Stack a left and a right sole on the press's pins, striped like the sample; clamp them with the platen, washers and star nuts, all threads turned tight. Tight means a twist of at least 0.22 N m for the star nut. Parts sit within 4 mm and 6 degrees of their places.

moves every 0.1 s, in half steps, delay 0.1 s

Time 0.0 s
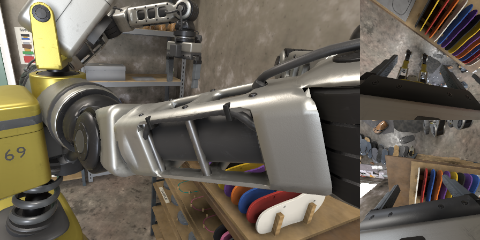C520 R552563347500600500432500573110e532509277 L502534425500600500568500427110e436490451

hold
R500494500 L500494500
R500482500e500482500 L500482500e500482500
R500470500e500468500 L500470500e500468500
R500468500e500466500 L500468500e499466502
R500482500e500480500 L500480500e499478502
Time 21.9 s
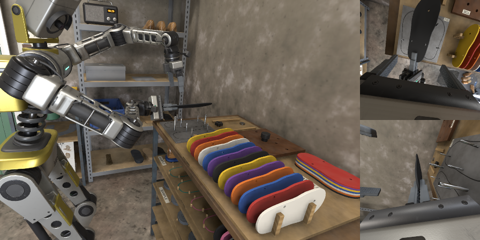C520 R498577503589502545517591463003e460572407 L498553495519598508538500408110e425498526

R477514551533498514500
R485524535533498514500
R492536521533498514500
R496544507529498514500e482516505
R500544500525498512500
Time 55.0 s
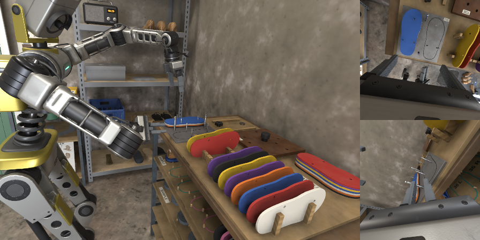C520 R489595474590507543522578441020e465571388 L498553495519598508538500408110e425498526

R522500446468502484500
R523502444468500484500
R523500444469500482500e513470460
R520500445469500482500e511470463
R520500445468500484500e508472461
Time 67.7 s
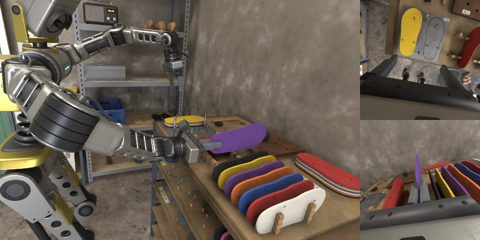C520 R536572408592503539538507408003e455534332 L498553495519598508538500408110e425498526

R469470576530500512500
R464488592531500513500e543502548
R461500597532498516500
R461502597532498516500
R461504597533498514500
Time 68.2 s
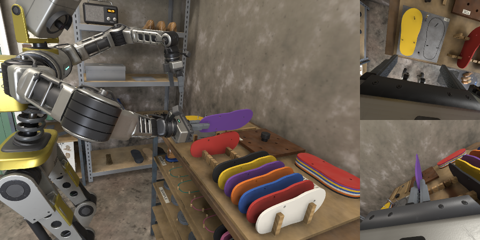C520 R527569431591504540536538415003e465536345 L498553495519598508539500408110e425498526

R461504599533498514500
R461504599533498514500e535526579
R461506597532498516500
R461508597531498515500
R461510597533498514500
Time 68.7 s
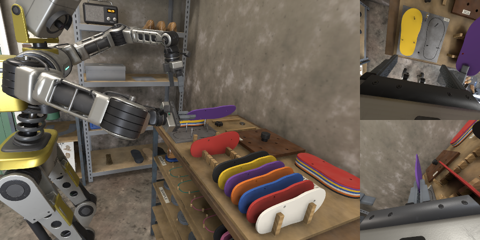C520 R517570455590504543530564429003e472543362 L498553495519598508538500408110e425498526

R461512597533498514500
R461514597532498516500e500540591
R460514596532498516500e493538592
R460514596531498513500e485540590
R462514595531498513500e476540591
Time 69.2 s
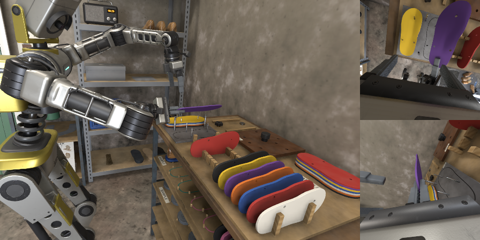C520 R506574484589503545520587456003e472557390 L498553495519598508539500408110e425499526

R461514597532498516500e469536590
R460512596532498516500e461534588
R463518589533498514500e459530580
R468528574533498514500
R480542550529498514500
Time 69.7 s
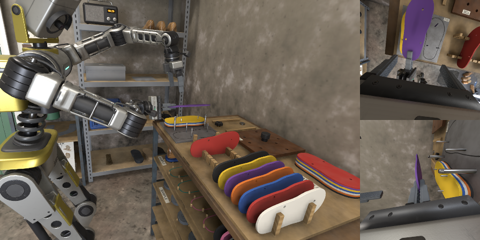C520 R496579508589501546507599485003e462566413 L498553495519598508538500408110e425498526

R489554526525498512500
R496552507521498508500
R498538499511498505500
R500520500
R500506500500500500500
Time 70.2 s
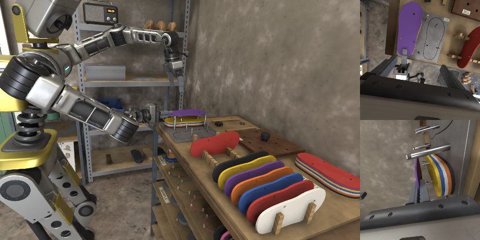C520 R495589512588501548500600499003e456572416 L498553495519598508538500408110e425498526

R500500500
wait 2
R500502500
R499506497502500501500
R499512497501500503500
R499516497498500504500
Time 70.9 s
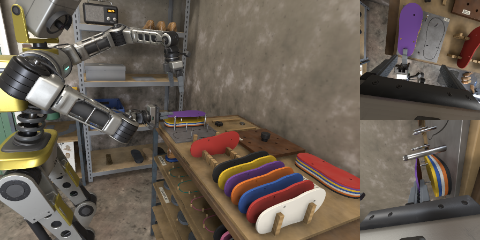C520 R494591511588501548499600500003e455573416 L498553495519598508538500408110e425498526

R500514500497500505500
R500512500496500507500
R500506500496500507500
hold
R500500500499500502500
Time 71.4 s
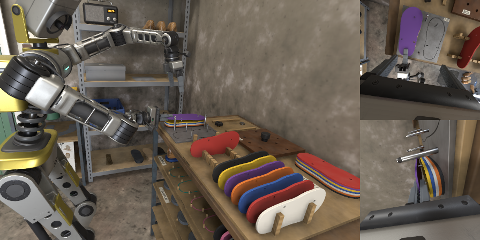C520 R494593511588507548494600497003e455573415 L498553495519598508538500408110e425498526

hold
hold
R500500500500500500510
R500498500500502500504
R498498499500502500505
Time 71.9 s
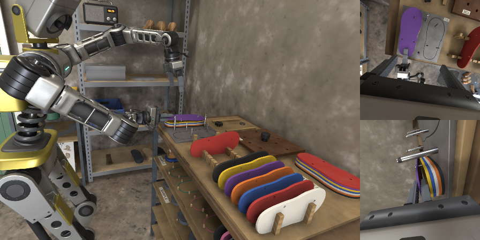C520 R494593511588507547493600497008e455573415 L498553495519598508538500408110e425498526

R491498496
R482494491
R466494483e504504487
R453496473496500498500e505506480
R458496459487500494500
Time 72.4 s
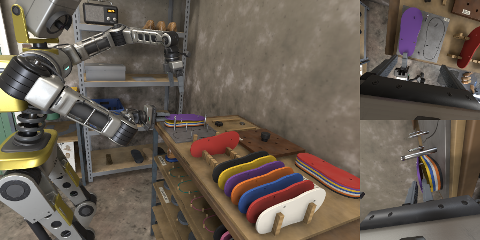C520 R488592507588508547494600496013e456574413 L498553495519598508538500408110e425499526

R470498447480500490506
R486500438474500485500
R495500433469500482507
R505500431466500483500
R511502432466500483500e528478451
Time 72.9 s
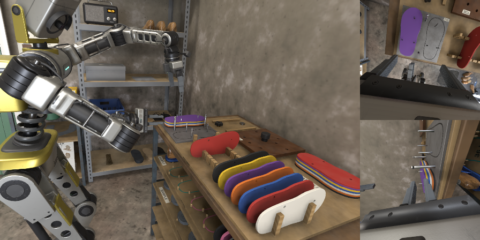C520 R483592491589508546506596471020e461573400 L498553495519598508538500408110e425499526

R519504434467502481500e527474453
R524504434467502481500e524474452
R525504434466500483500e523472449
R525504434466500483500
R527504435466500483500
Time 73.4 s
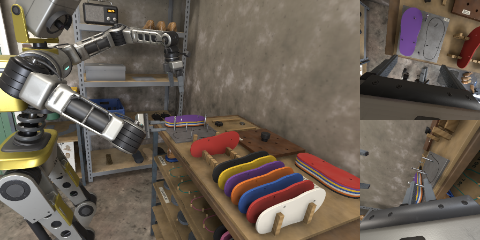C520 R489593473590507543521580443020e468566387 L498553495519598508538500408110e425498526

R527504435466500483500
R525506434466500483500
R525504434467502481500e510468456
R525504434467502481500
R525504436466500483500
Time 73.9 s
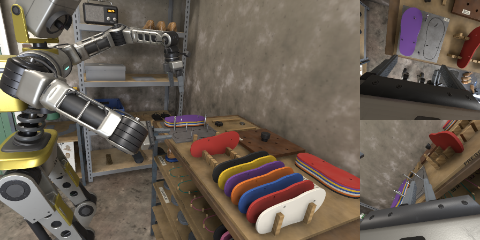C520 R496594457591506541531556423020e470560376 L498553495519598508538500408110e425498526

R525506434466500483500
R527504435466500483500
R532506440466502483500
R538508445468502484500e491484455
R544510450468500484500e486492455
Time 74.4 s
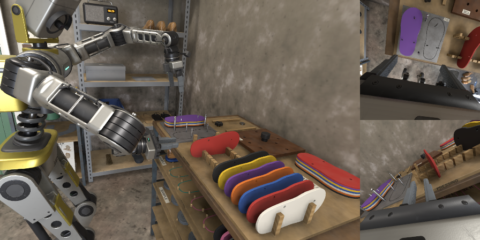C520 R504596439592504539537521409020e469552361 L498553495519598508538500408110e425498526

R550510458469500485500e484496459
R554508475478500487500e492498480
R559506493486500493500e502494501
R558504508493500496500e508496515
R550502516e510496520
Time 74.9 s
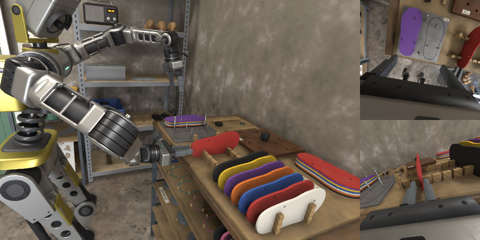C520 R519598433592502538538500408020e468550357 L498553495519598508538500408110e425498526

R535500515
R522500511
hold
hold
hold
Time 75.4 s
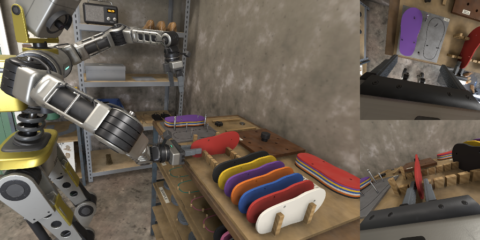C520 R525598436592502538538500408020e469550360 L498553495519598508538500408110e425498526

R500500500
R500500500500500500480
hold
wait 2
R500498500
R500490500
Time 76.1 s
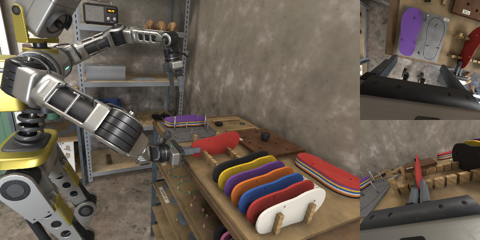C520 R525598436592502538538500408003e469550360 L498553495519598508538500408110e425498526

R500476500
R500452500
R499432502502500501500
R497420510507500504500e502456479
R493418519514500507500e503464490
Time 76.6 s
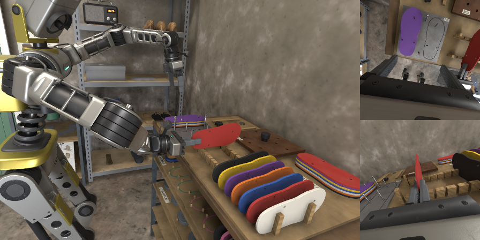C520 R524584436592503538538503408003e469543355 L498553495519598508538500408110e425498526

R487438536522498509500e506480505
R480460550530498512500
R475482564533498514500
R471496573533498514500
R470502574533498514500
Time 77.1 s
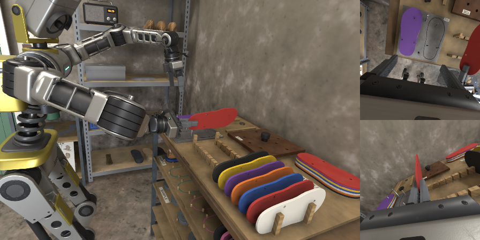C520 R519575451591503540538531413003e472544362 L498553495519598508538500408110e425498526

R470502574532500516500e511526563
R470502574534498517500
R469502576535498515500
R470502574533498514500
R470502574533498514500
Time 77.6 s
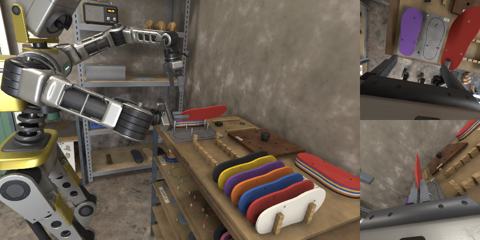C520 R511575471591503542531561428003e473553380 L498553495519598508538500408110e425498526

R470502574532498516500e491530564
R470502574534498517500e487528567
R470500574535498515500e484528565
R468502574533498514500e479530565
R468502574533498514500e475528566
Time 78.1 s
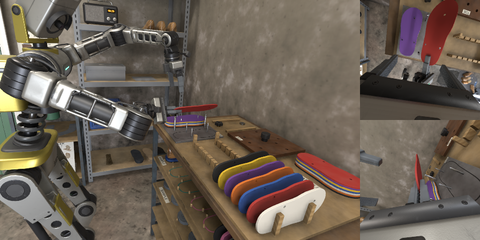C520 R503576491590503545522585451003e469561397 L498553495519598508539500408110e425499526

R470504574532498516500
R471508573532498516500
R471514568532498516500
R478522554535498515500
R484534537533498514500
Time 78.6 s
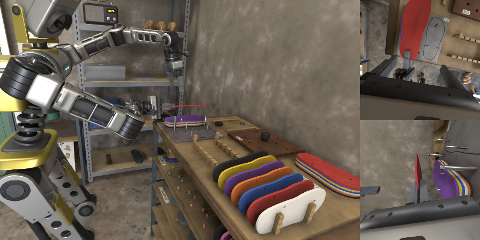C520 R495579509589501546508598481003e460568414 L498553495519598508538500408110e425498526

R491546518530498512500
R497550505523498511500
R501540498516498508500
R501524498e495504502
R501510498502500501500
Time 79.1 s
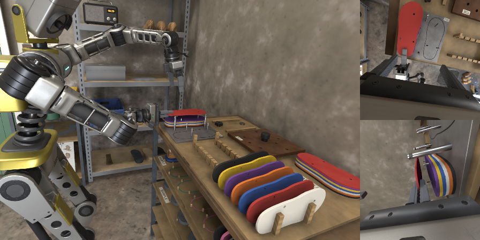C520 R495589512588500548500600499003e455574415 L498553495519598508538500408110e425498526

R500502500
hold
hold
R500502500
R498504499
R498506499501500503500
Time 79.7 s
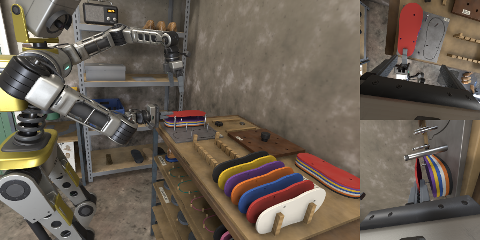C520 R494590512588500548500600500003e454574415 L498553495519598508538500408110e425498526

R500508500500500504500
R501508498497500505500
R501508498496500507500
R500504500496500507500
R500502500
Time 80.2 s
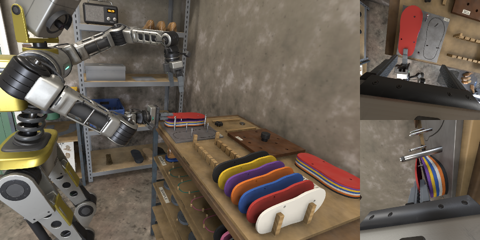C520 R494592511588505547495600498003e454574415 L498553495519598508538500408110e425498526

R500500500499500502500
hold
R500500500
hold
R500500500500500500510
R500500500500500500504
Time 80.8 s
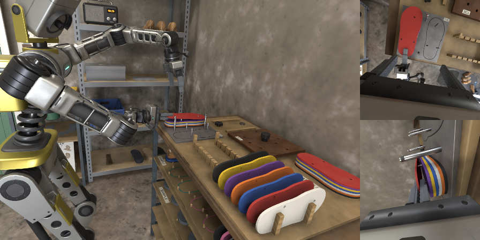C520 R494592511588507547493600497006e455574415 L498553495519598508538500408110e425498526

R498500499
R491498496500500500508
R482494491
R465494481498500499500
R453496468496500498504
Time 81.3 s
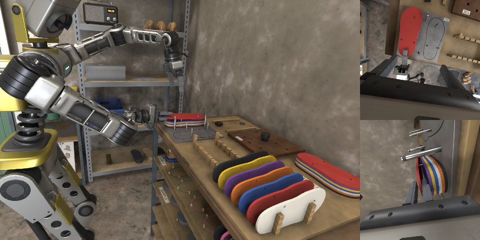C520 R492591510588507548493600497013e455575413 L498553495519598508538500408110e425498526

R455496447490500493500e513508460
R469498427481500489503
R490500411471500486500
R508502402468502484500
R523502398467502481500e535476415
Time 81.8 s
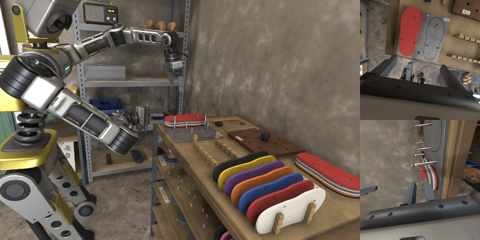C520 R484591492588508547502598480020e460576397 L498553495519598508538500408110e425498526

R534504399467500481500e533468414
R540504399464500482500e528464411
R542504400464500482500e519462411
R541504402467502481500e512460412
R541506402467502481500e506458416
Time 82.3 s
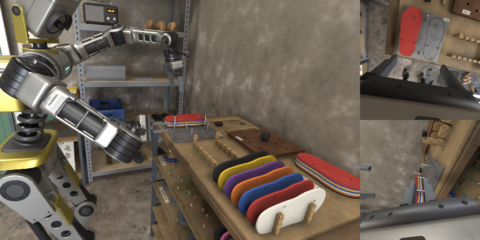C520 R493592465589508544517585451020e467566373 L498553495519598508538500408110e425498526

R539506401466500483500e501454416
R539504401466500483500e494454417
R539504401466502483500e486458420
R541504402467502481500e481458424
R539506401466500483500e475458428
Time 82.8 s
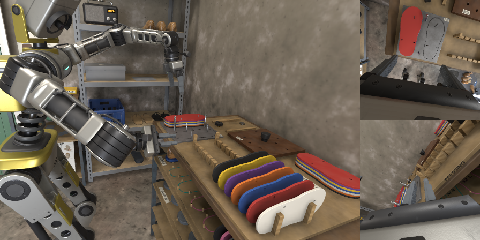C520 R503593438591507541528562427020e464554351 L498553495519598508538500408110e425499526

R539506401466500483500e471458432
R539504401466500483500e466462437
R541506402466500483500e466464443
R543506403468502484500
R546506407469502482500
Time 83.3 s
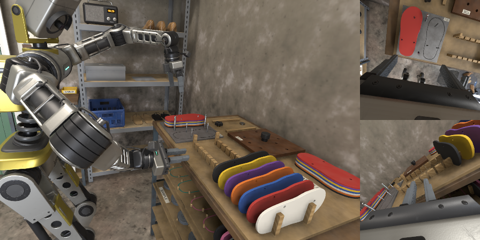C520 R514595411592505540536531412020e455544335 L498553495519598508538500408110e425498526

R552510416469500482500
R563512431469500485500e482496482
R569512456477500489500
R570510481484500492500
R563504504
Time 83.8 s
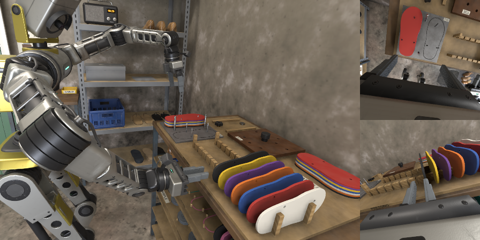C520 R530598394592502539539502408020e453543332 L498553495519598508538500408110e425498526

R552500517
R535502515
R521500508
R509500504
hold
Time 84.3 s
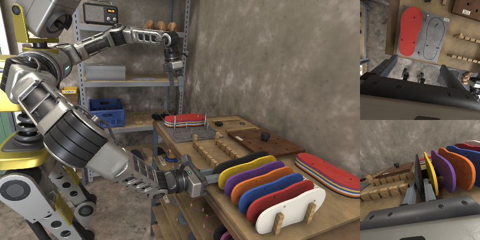C520 R541598396592502539539500408020e457545337 L498553495519598508538500408110e425498526

hold
hold
R500500500500500500480
hold
hold
hold
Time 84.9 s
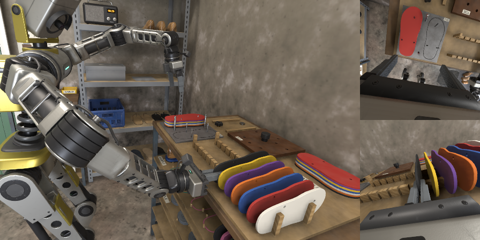C520 R541598396592502538538500408004e457545337 L498553495519598508538500408110e425498526

R500496500
R500486500
R500466500
R498442499
R497424505495500497500e484462474
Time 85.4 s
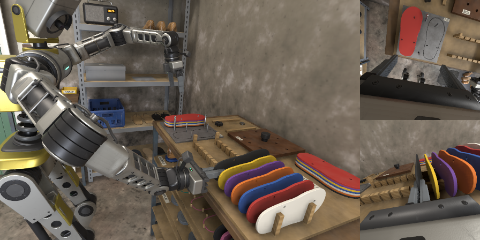C520 R541595396592502538538500408003e456543335 L498553495519598508538500408110e425498526

R496414513489500495500e485458477
R489426528481502493500
R482448545473502491500
R477472560468502489500
R472490571467500486500
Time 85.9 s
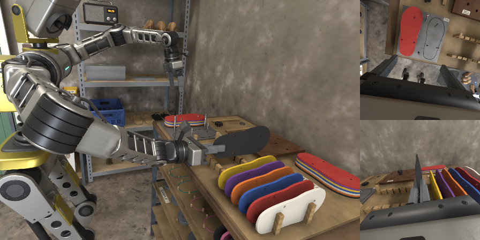C520 R538575404593504537537483409003e455535333 L498553495519598508538500408110e425498526

R469500576465500485500
R468500578464502487500
R468500578466502488500e547496563
R468500578466500488500e543498566
R471500577464500487500e540502569
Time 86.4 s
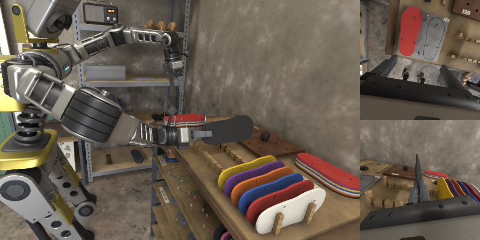C520 R530575422594504535533454418003e464535343 L498553495519598508538500408110e425498526

R469502576464502487500e539500575
R468500578466502488500
R470498579466502488500
R471500577466500488500
R469502576466500488500
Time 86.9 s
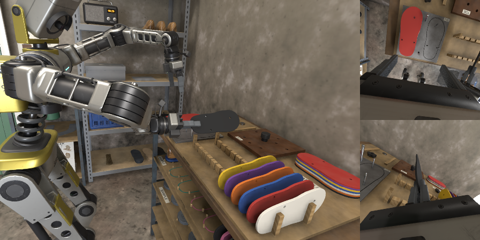C520 R521575445595504532523424440003e475535368 L498553495519598508539500408110e425499526

R469506576466500488500
R469510576464502487500
R469512576464502487500
R469514576466500488500
R472520571466500488500
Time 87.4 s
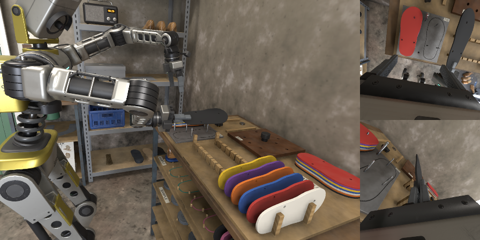C520 R513577466595503530513406468003e476538392 L498553495519598508538500408110e425499526

R475528561466502488500
R481538548468502489500
R487546531472500489500
R493542519479500492500
R496532509488500497500
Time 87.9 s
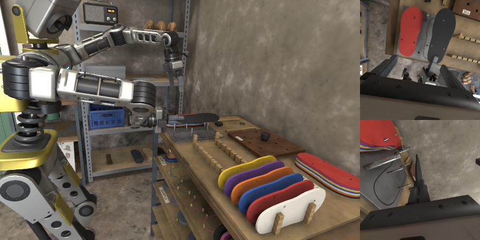C520 R508586479596500529501400496003e472544409 L498553495519598508538500408110e425499526

R498516504e495504511
hold
R500500500500500500500
hold
hold
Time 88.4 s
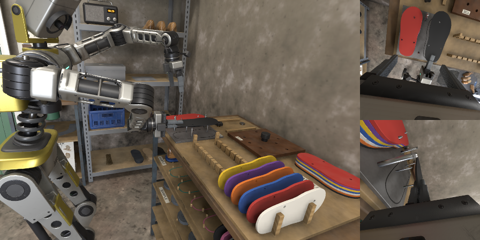C520 R508589480596501528501400500003e471544410 L498553495519598508538500408110e425498526

R500502500
R499506502
R499512502
R497516501499500502500
R497522501498500504500
R500528500497500505500
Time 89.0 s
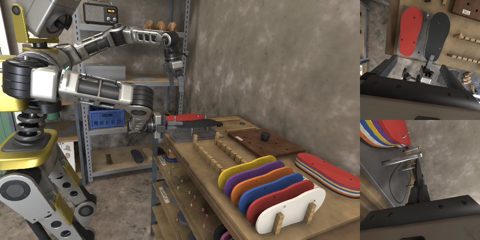C520 R507592480596502528502400500003e471547411 L498553495519598508538500408110e425498526

R500532500497500505500
R500532500497500505500
R500526500497500505500
R501518498498500504500
R501508498499500502500
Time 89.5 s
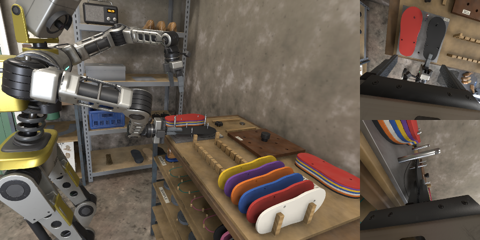C520 R507600480596507528506400503003e470550411 L498553495519598508538500408110e425498526

hold
R500500500
hold
R500500500500500500510
R500498500500500500504
R498498499500500500505
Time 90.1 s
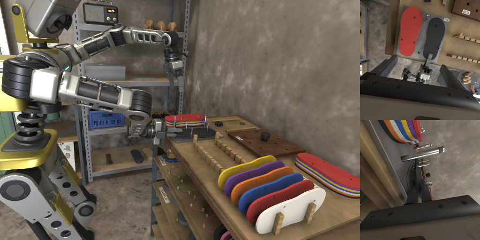C520 R507600480596507528507400503010e470550411 L498553495519598508538500408110e425498526

R493496496
R482494491
R465494481502500501500
R454494471504500500503
R458490450512500503500
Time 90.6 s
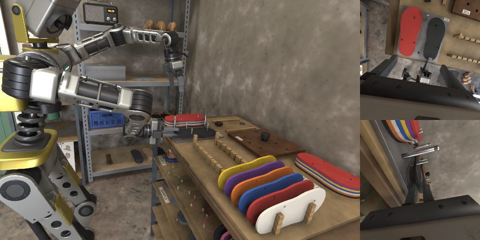C520 R500599476595508529507400501016e470550409 L498553495519598508538500408110e425498526

R469490431521500508504e515516429
R488488416529500510500e513530393
R504490406535502510500e505534371
R518490404538502510500e499516375
R529494405538500510500
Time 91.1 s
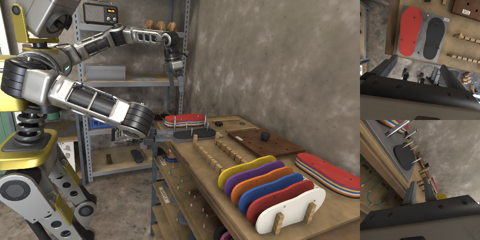C520 R497597456595509530516404478020e473554388 L498553495519598508538500408110e425498526

R534498408537500511500
R536500408535500510500
R538500409535500510500
R539498408537500511500e461484394
R537498407537500511500e453484397
